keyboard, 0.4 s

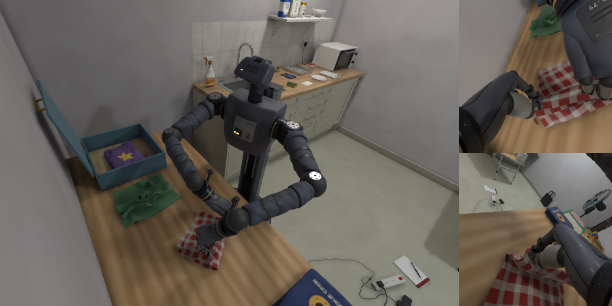R 51 806 569, 17 98 -7, 92 -18 -35, 0, tips 13 44 124, 21 47 124, 5 54 127, -12 47 122, -27 49 110. L -10 785 432, 7 100 -1, 98 -7 -16, 0, tips 16 -37 125, 21 -49 125, 8 -50 125, -12 -47 122, -28 -49 109. Base. Camera 1690, 5 62 78, 100 -9 0

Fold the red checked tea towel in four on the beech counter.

R> a24 f12 w7 k1 l3 L> a30 f15 w9 k1 l2
